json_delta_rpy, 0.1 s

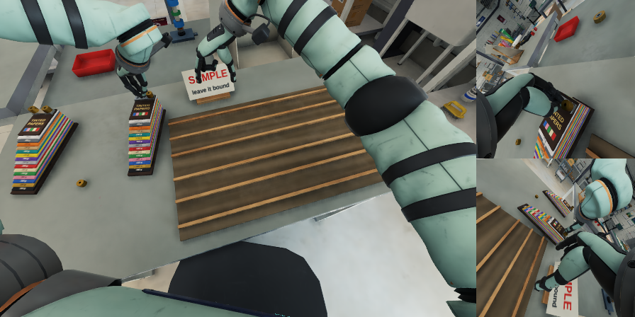R 544 133 152, 0 0 -100, -16 99 0, 50, tips 13 -3 104, 12 82 105, 5 36 62. L 537 355 92, 0 0 -100, -17 -99 0, 0, tips 10 -40 101, 19 -44 103, 6 -47 104. Base. Head 9 49. Camera 178 14 425, 48 10 -87, 15 -99 -3

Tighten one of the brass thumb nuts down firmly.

{"left": {"position": {"x": -0.2, "y": -0.9, "z": 2.7}, "thumb": {"thumb_x": -0.5, "thumb_y": 4.1, "thumb_z": 1.1}, "index": {"index_x": 0.4, "index_y": -1.0, "index_z": 0.9}, "middle": {"middle_x": -0.5, "middle_y": -1.8, "middle_z": 1.0}}}
